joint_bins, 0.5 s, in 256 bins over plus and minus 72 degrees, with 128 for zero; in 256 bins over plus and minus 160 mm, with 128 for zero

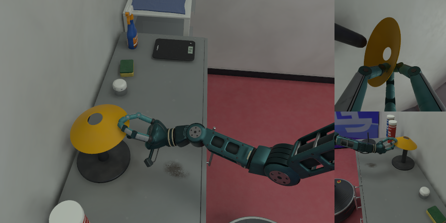R joints -18 14 69 66 -28 -72, 606 288 223, 65 65 39, -27 -27 92, 0, tips 0 -10 152, 6 4 150, -6 3 150. Torso joints 751. Camera 128 501 891, 49 -41 -77, -63 -78 1

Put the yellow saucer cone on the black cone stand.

126 135 107 149 134 104 30 128 128 128 129 128 129 127 128 129 128
